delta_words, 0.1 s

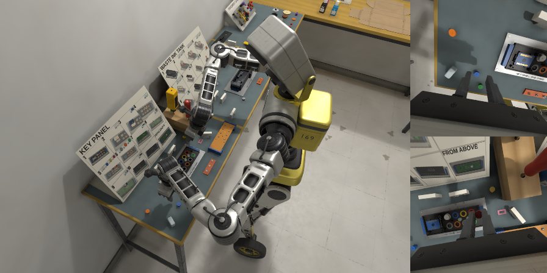R -53 1008 792, -28 95 14, 42 -1 91, 15. L -110 1028 516, 0 100 0, 44 0 90, 33. Base. Camera 1960, 1 78 62, 100 -2 0

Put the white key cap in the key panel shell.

R left 10 down 16 near 20 cw 1 tipleft 2 close 6 L right 0 tipaway 0 B500500500
